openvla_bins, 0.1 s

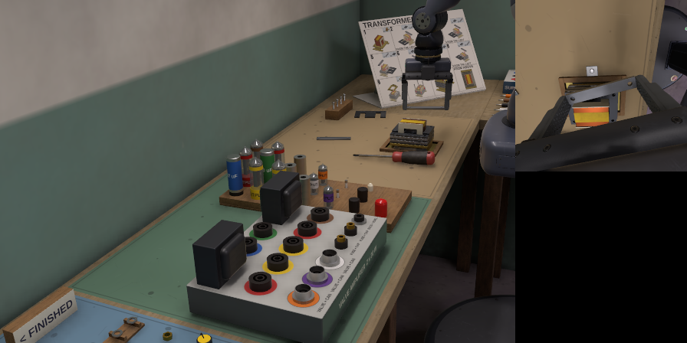R 445 -177 1520, 6 92 38, 97 2 -23, 95. Base. Camera 1329, -7 -93 -37

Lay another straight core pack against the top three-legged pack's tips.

116 132 112 129 139 132 199 128 128 128
